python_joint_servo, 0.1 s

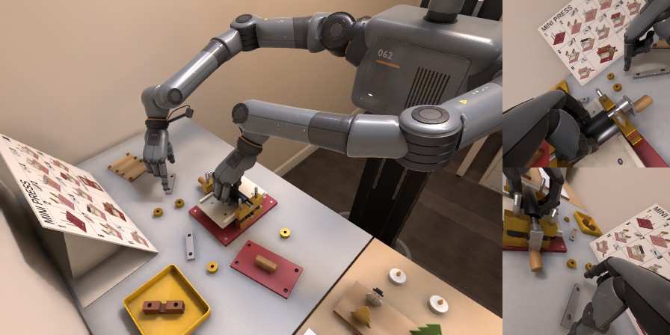R joints 33 82 -43 87 109 -47 -40, 584 -443 49, 0 -2 -100, 77 64 -1, 68, tips 16 -13 122, 29 101 125, 6 43 74, -13 40 66. L joints 88 4 -80 65 -129 73 -95, 517 -231 73, 0 -4 -100, -100 3 0, 23, tips 17 -24 124, 25 -63 125, 6 -64 124, -14 -64 121. Torso joints 671. Base. Camera 848 213 666, -50 -53 -68, -71 71 -3
right.servo_j([0.578, 1.431, -0.759, 1.510, 1.899, -0.817, -0.702])
right.gripper.move(0.068)
right.move_thumb(0.016, -0.013, 0.122)
right.move_index(0.029, 0.101, 0.125)
right.move_middle(0.006, 0.043, 0.074)
right.move_ring(-0.013, 0.040, 0.066)
left.servo_j([1.540, 0.066, -1.395, 1.136, -2.254, 1.278, -1.654])
left.gripper.move(0.023)
left.move_thumb(0.017, -0.024, 0.124)
left.move_index(0.025, -0.063, 0.125)
left.move_middle(0.006, -0.064, 0.124)
left.move_ring(-0.014, -0.064, 0.121)
torso.move(0.671)
base.move(0.000, 0.000, 0.000)

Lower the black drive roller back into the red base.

right.servo_j([0.579, 1.427, -0.759, 1.503, 1.900, -0.821, -0.706])
right.gripper.move(0.069)
right.move_thumb(0.017, -0.012, 0.122)
right.move_index(0.029, 0.105, 0.123)
right.move_middle(0.006, 0.044, 0.074)
right.move_ring(-0.013, 0.041, 0.066)
left.servo_j([1.537, 0.062, -1.397, 1.124, -2.255, 1.273, -1.663])
left.gripper.move(0.008)
left.move_thumb(0.020, -0.051, 0.116)
left.move_index(0.024, -0.048, 0.120)
left.move_middle(0.006, -0.058, 0.121)
left.move_ring(-0.015, -0.063, 0.120)
